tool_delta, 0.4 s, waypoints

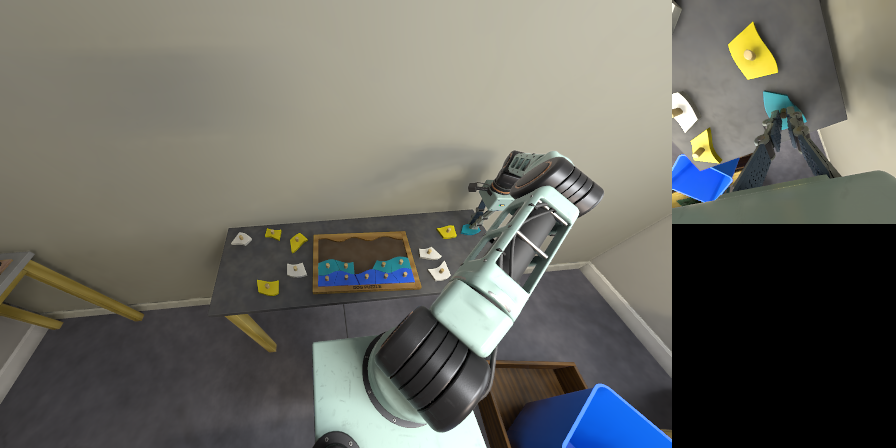R 546 701 564, 0 100 0, 3 0 100, 11. Base. Camera 741, 0 78 62, 100 0 0

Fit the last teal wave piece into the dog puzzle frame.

R508496469500500500496 B500500500
